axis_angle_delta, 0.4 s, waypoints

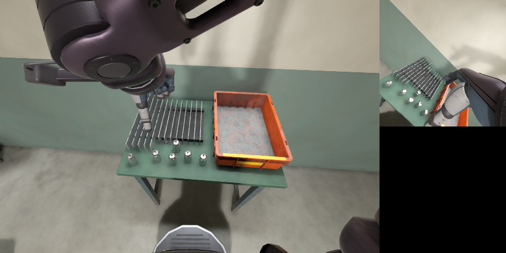R 344 75 449, 0 0 -100, 100 0 0, 81, tips 13 -11 103, 20 89 104, 5 90 105, -9 34 56, -18 32 50. Base. Head 0 52. Camera 126 -1 665, 62 1 -78, 1 -100 0

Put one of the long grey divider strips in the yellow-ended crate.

position: -0.1 0.0 0.1; rotation: 0.23 -0.97 -0.06 0.2; thumb: 0.0 0.0 0.0; index: 0.0 0.0 0.0; middle: 0.0 0.0 0.0; ring: 0.0 0.0 0.0; little: 0.0 0.0 0.0
base: 4.9 1.0 5.8
